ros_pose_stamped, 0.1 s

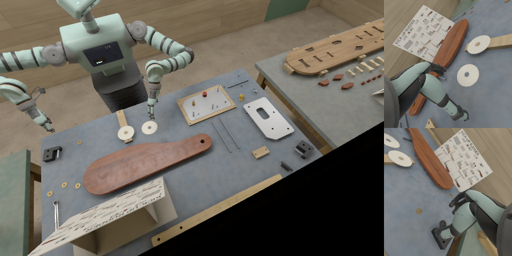R 469 -329 147, 0 0 -100, 98 22 0, 25, tips 14 13 91, 14 65 91, 5 37 62. L 537 140 95, 2 -1 -100, -85 52 -2, 81, tips 13 17 100, 18 -95 101, 4 -95 102. Base. Camera 1146 98 845, -48 20 -85, 42 91 -3
right_pose: {position: {x: 0.4693, y: -0.3288, z: 0.1475}, orientation: {x: 0.625, y: 0.781, z: 0.000, w: 0.001}}
right_gripper: {position: 0.0249}
right_thumb: {thumb_x: 0.0135, thumb_y: 0.0135, thumb_z: 0.0908}
right_index: {index_x: 0.0135, index_y: 0.0652, index_z: 0.0912}
right_middle: {middle_x: 0.0053, middle_y: 0.0367, middle_z: 0.0622}
left_pose: {position: {x: 0.5368, y: 0.1396, z: 0.0946}, orientation: {x: -0.488, y: 0.873, z: -0.008, w: 0.005}}
left_gripper: {position: 0.0806}
left_thumb: {thumb_x: 0.0127, thumb_y: 0.0167, thumb_z: 0.0997}
left_index: {index_x: 0.0178, index_y: -0.0950, index_z: 0.1009}
left_middle: {middle_x: 0.0037, middle_y: -0.0952, middle_z: 0.1017}
base: {forward: 0.0000, left: 0.0000, turn_left: 0.000}

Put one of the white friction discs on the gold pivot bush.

right_pose: {position: {x: 0.4664, y: -0.3431, z: 0.1517}, orientation: {x: 0.628, y: 0.778, z: 0.001, w: 0.000}}
right_gripper: {position: 0.0248}
right_thumb: {thumb_x: 0.0137, thumb_y: 0.0131, thumb_z: 0.0906}
right_index: {index_x: 0.0141, index_y: 0.0652, index_z: 0.0917}
right_middle: {middle_x: 0.0053, middle_y: 0.0369, middle_z: 0.0615}
left_pose: {position: {x: 0.5421, y: 0.0880, z: 0.0948}, orientation: {x: -0.430, y: 0.903, z: -0.016, w: 0.006}}
left_thumb: {thumb_x: 0.0127, thumb_y: 0.0169, thumb_z: 0.0996}
left_index: {index_x: 0.0178, index_y: -0.0952, index_z: 0.1008}
left_middle: {middle_x: 0.0037, middle_y: -0.0953, middle_z: 0.1016}
